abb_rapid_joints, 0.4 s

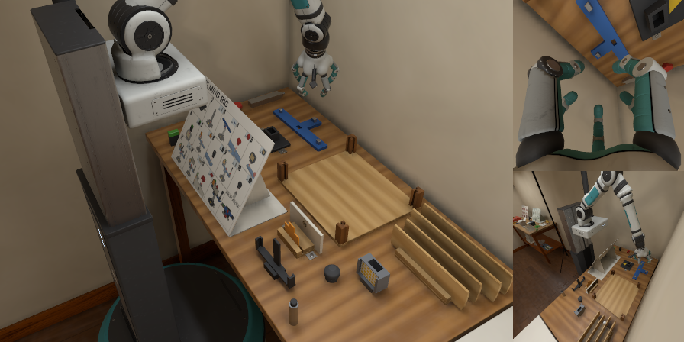R joints 0 44 110 57 21 -141, 606 78 212, 23 30 -93, -2 95 30, 78, tips 0 -47 147, 44 -14 147, 28 38 147, -28 38 147, -44 -14 147. Torso joints 876. Base. Camera -225 -1072 1024, 36 68 -64, 87 -49 -4
MoveAbsJ [-0.3,43.8,110.0,56.7,21.0,-141.2], vmax, fine, tool0;
g_MoveTo 78.1;
Set_thumb [0.0,-47.2,147.3];
Set_index [44.3,-14.3,146.9];
Set_middle [27.7,37.9,146.8];
Set_ring [-27.7,37.9,146.8];
Set_little [-44.4,-14.2,146.9];
Set_torso [876.0];
Set_base [0.0,0.0,0.0];

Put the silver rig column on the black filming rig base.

MoveAbsJ [-10.4,52.9,97.9,39.8,24.1,-145.7], vmax, fine, tool0;
g_MoveTo 78.0;
Set_index [44.7,-14.3,146.9];
Set_middle [27.2,37.6,146.9];
Set_ring [-27.2,37.6,146.9];
Set_little [-44.7,-14.3,146.9];
Set_base [0.1,-0.1,0.0];
